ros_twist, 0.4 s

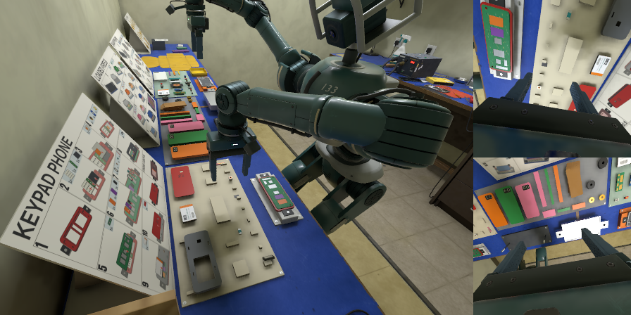R 433 -348 280, 0 0 -100, 0 -100 0, 110. L 440 155 89, 0 -1 -100, 100 1 0, 75. Base. Camera 580 596 480, -27 -76 -59, -95 30 5

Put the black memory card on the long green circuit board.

right_twist: {linear: {x: 0.000, y: 0.000, z: 0.000}, angular: {x: 0.00, y: 0.00, z: 0.00}}
right_gripper: {position: 0.110}
left_twist: {linear: {x: 0.000, y: 0.000, z: -0.062}, angular: {x: 0.00, y: 0.00, z: 0.00}}
left_gripper: {position: 0.037}
cmd_vel: {linear: {x: 0.000, y: 0.000}, angular: {z: 0.000}}
